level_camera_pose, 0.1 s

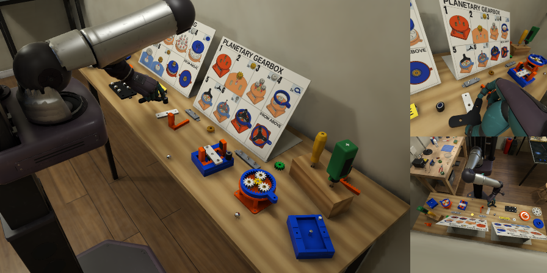R -192 669 1036, 12 92 37, 95 0 -32, 41, tips 15 8 124, 15 82 126, 6 45 62, -10 43 56, -22 42 51. Base. Camera 762, 0 64 77, 100 0 0
R452667509512592537595500468041t500500500i500500500m500500500r500500500l500500500 B500500500

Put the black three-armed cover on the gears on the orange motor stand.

R452667509512592537595500468026t500512499i501489499l501499500
